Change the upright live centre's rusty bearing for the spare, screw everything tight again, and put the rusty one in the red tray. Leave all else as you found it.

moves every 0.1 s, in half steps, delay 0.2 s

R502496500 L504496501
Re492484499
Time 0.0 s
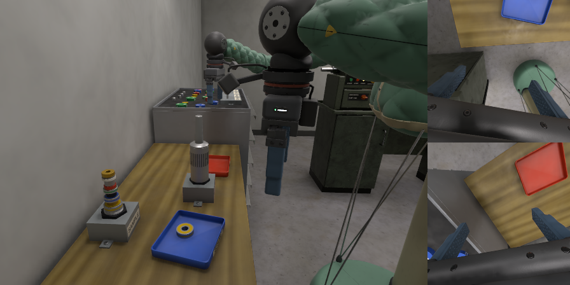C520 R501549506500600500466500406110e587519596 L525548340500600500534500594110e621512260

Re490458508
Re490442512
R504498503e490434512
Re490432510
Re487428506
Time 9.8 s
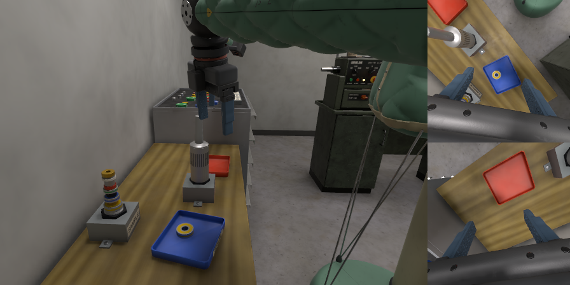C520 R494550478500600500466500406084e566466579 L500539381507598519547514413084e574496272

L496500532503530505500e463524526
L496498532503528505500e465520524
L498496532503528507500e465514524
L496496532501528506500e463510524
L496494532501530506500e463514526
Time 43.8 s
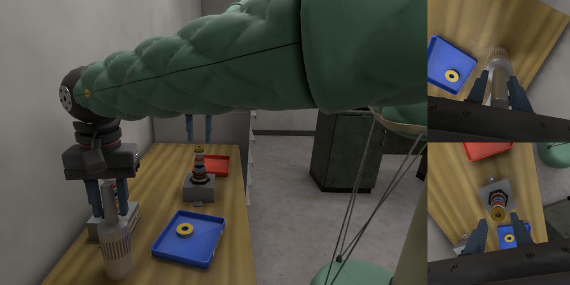C520 R489560417501600500599499483040e546459522 L452572347500600500400500491036e558489281

hold
hold
hold
R502512502 L504476501500500500503
R501526504500502500500 L504452501500500500505
R503528505 L502426500
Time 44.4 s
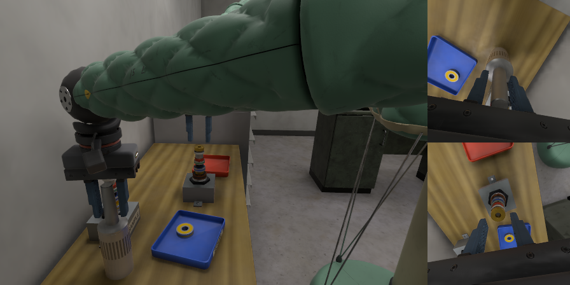C520 R489560417500600500599499483040e545460522 L452572347500600500400500491036e558489281

R502520502500502502500 L502414502
R504514501 L504422503
R504506501 L504444503
L502470500
L502486500
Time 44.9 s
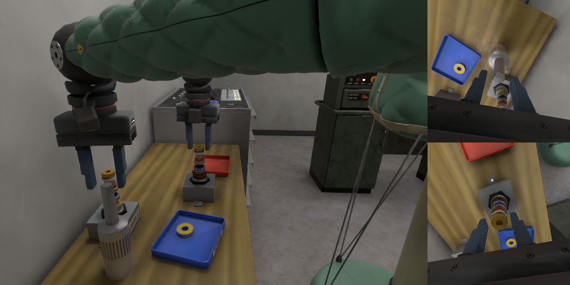C520 R489567417500600500598500481040e545463522 L452554347500600500400500491041e560486279

hold
R504496501500502500460
R504496501
R504496501500500500500
hold
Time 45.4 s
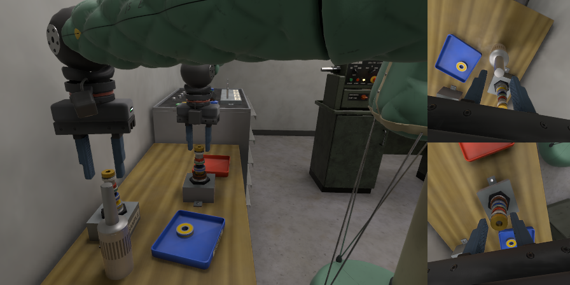C520 R489567417500600500598500481038e545463521 L452552347500600500400500491041e560485279

hold
hold
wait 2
R502498502500454500500e496522489
R502498502500406500500
R502496502500386500500
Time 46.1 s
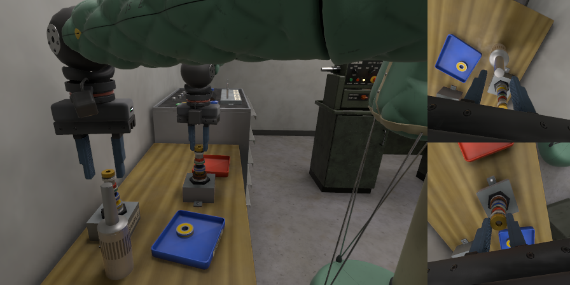C520 R489567417500600500600500492026e545463521 L452552347500600500400500491041e560485279

R502496502500386500500
R502496502500386500500
R504496503500384500500
R504498501500386500500
R502498500500386500500
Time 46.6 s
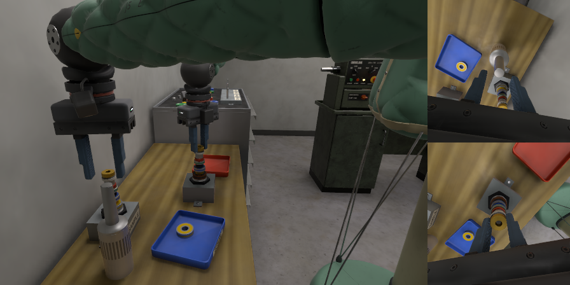C520 R489567417500600500557500582026e545469524 L452552347500600500400500491041e560485279

R502496502500386500500
R502496502500386500500e498522489
R502498502500386500500
R502498500500388500500
R504498501500386500500
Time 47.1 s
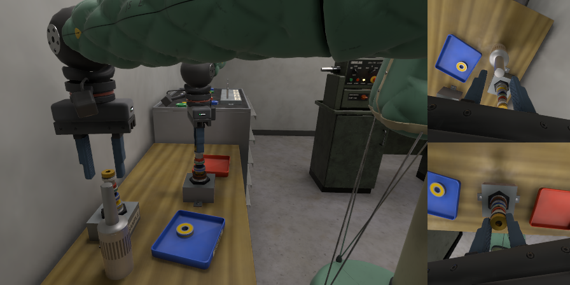C520 R489567417500600500449500586026e545473525 L452552347500600500400500491041e560485279

R504498503500384500500
R502496502500386500500
R502496502500386500500
R502496502500386500500
R504498501500388500500
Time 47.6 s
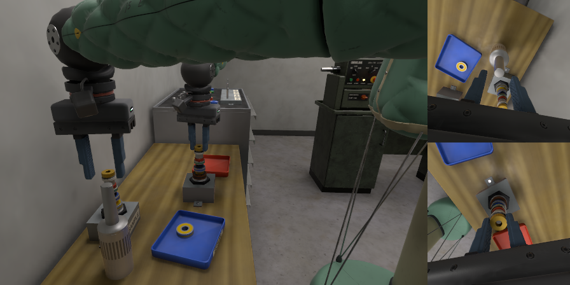C520 R489567417500600500400500499026e545476526 L452552347500600500400500491041e560485279

R504498501500386500500e497516483
R502496502500386500500
R502496502500384500500
R502496502500386500500
R504498501500388500500
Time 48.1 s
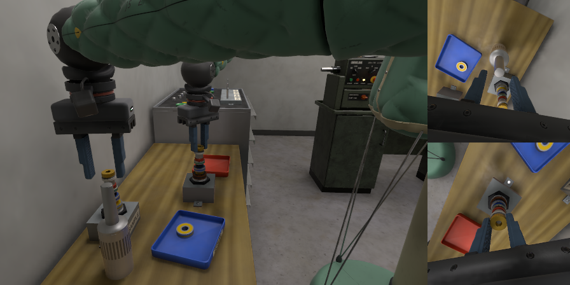C520 R489567417500600500442500418026e545478527 L452552347500600500400500491041e560484279

R504498501500388500500
R502496502500384500500
R502496502500384500500
R502496502500388500500
R504498501500392500510
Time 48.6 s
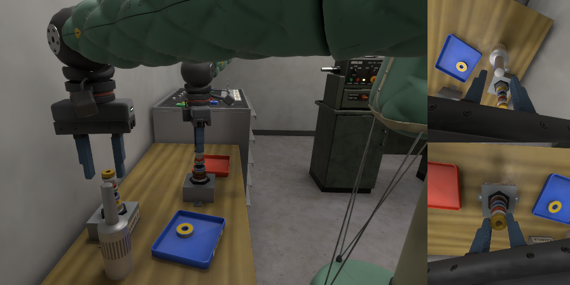C520 R489567417500600500541499409026e545480528 L452552347500600500400500491041e560484279

R504498501500430500500
R504498501500472500500
hold
R502496500
hold
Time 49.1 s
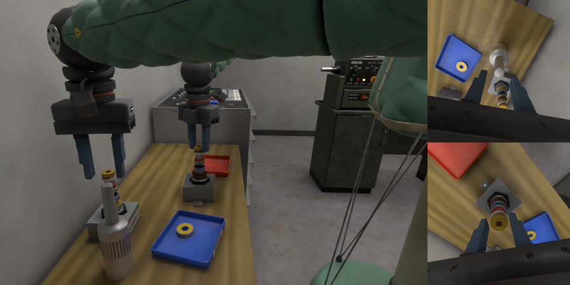C520 R489567417501600500581499441036e545481528 L452552347500600500400500491041e560484279

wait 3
R504496503500546502500e497502483 Le486506510
R504496503500592500500
R504496501500614500500
R502496500500614500500
R502496502500614500500
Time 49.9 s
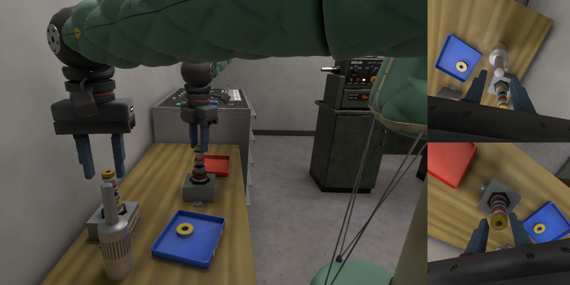C520 R489567417500600500540499408036e545480528 L452552347500600500400500491041e560485279

R502496502500612500500
R504498503500614500500
R504498501500614500500e496502479
R504496501500614500500
R502494500500616500500
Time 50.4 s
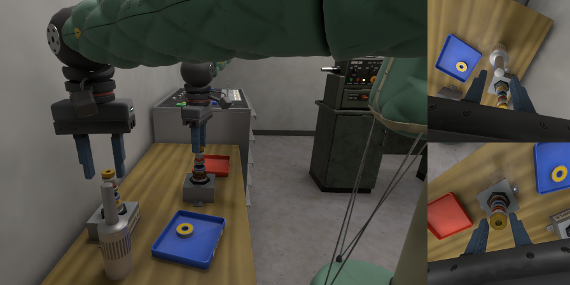C520 R489567417500600500450500413036e545478527 L452552347500600500400500491041e560484279

R504498503500614500500
R502498502500612500500
R502496500500614500500
R504496501500612500500e496498477
R504496501502612500500
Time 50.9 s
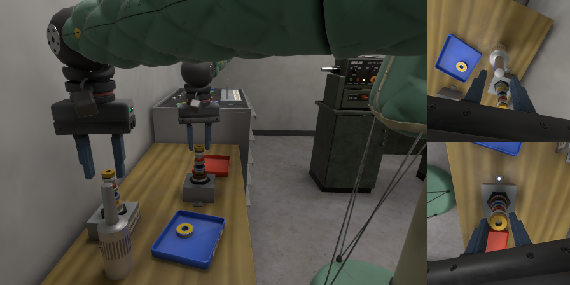C520 R489567417500600500400500500036e545476527 L452552347500600500400500491041e560484279

R504496503502614500500
R504496501500612502500
R502496500500612502500
R502496500500616500500
R504498503500614500500
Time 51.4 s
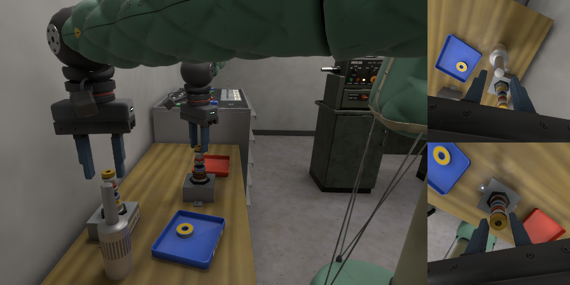C520 R489567417500600500459500591036e545473525 L452552347500600500400500491041e560484279

R504498503500614500500
R502496500500612500500e498492477
R502496500500616500500
R504496501500614500500
R504496503500614500500
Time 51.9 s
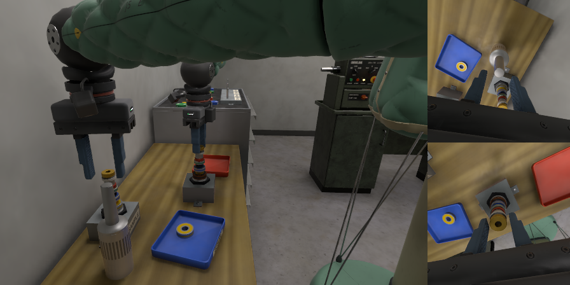C520 R489567417500600500558500581036e545468523 L452552347500600500400500491041e560484279

R502494502500608500500
R502496500500588500500
R504498501500558500464
R504496501500530500500
R502496502500512500500
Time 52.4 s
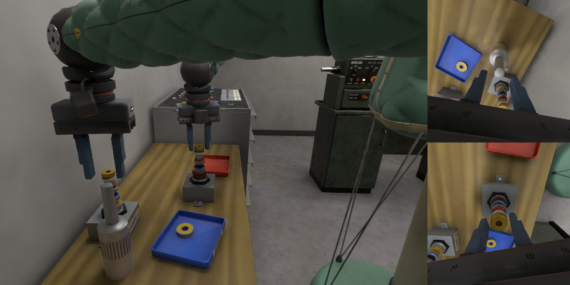C520 R489567417500600500599500514036e545465522 L452552347500600500400500491041e560484279

hold
hold
hold
hold
R502496500500454500500 L502496502500546500500
R504496501500408502500 L502496502500592500500
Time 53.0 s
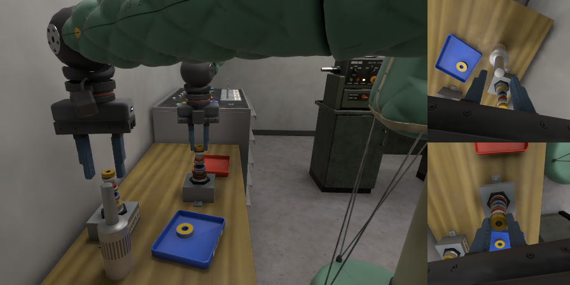C520 R489567417501600500600499508027e545464522 L452552347500600500400500494041e560484279

R504496503500386502500 L504496501500614500500
R502496502500386500500 L504496501500614500500
R502496500500386500500 L504496501500614500500
R504496501500386502500 L504496503500614502500e486504510
R504496503500386502500 L502496502500614502500
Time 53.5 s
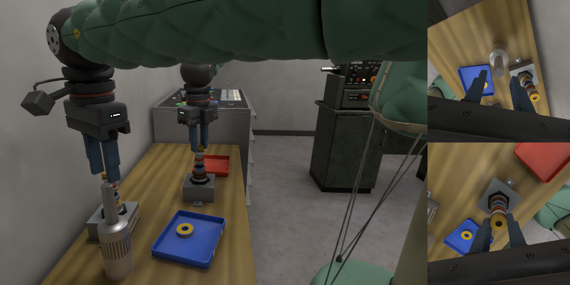C520 R489567417501600500554499584027e545469524 L452552347500600500435500576041e560485279

R502496502500386500500 L502494500500612500500
R502496500500388500500 L504496501500600500500e484504511
R502496500500386500500 L504496501500584500500
R504496501500384500500 L504496501500552500500
R504496503498388500500
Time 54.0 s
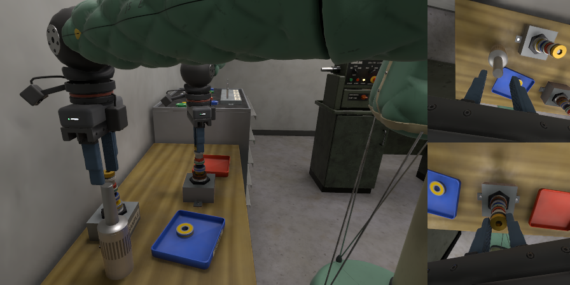C520 R489567417500600501445500584027e544473525 L452552347500600500528500596041e560485279

R502496502500388500500e499520492 L502496502
R502496502500386500500
R502496500500384500500
R504496501500384500500
R504496503500386500500
